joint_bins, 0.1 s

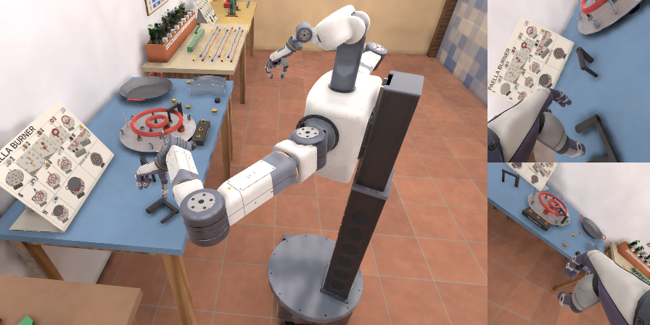R joints 97 99 -78 121 97 -69 3, 420 -410 219, 0 0 -100, 94 34 0, 34, tips 15 22 124, 24 71 125, 6 71 125, -10 40 66, -22 40 60. L joints 82 72 -90 116 48 -67 46, 543 364 79, 2 26 -97, -100 5 -1, 81, tips 15 2 124, 24 -91 125, 6 -97 125, -10 -41 66, -22 -39 59. Torso joints 620. Base. Camera -90 903 819, 36 -69 -63, -89 -46 -1

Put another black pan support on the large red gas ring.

128 128 128 128 128 128 128 91 128 128 128 128 128 128 128 128 128 128 128 128 128 128 128 126 127 126 130 122 130 124 166 128 125 128 128 134 128 128 133 128 128 128 128 128 128 128 128 128 128 128
